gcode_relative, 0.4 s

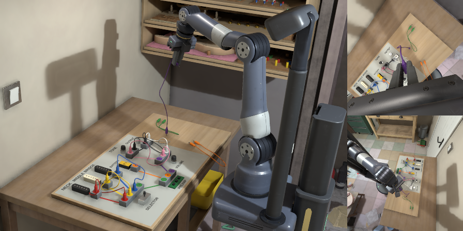R 499 -205 398, 27 -13 -96, -52 -85 -3, 11. Base. Camera -272 1505 1035, 37 -82 -43, -90 -43 5

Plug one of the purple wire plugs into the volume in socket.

G91 G1 X-48.7 Y52.9 Z-30.8 A3.3 B4.9 C-9.7 S0.0
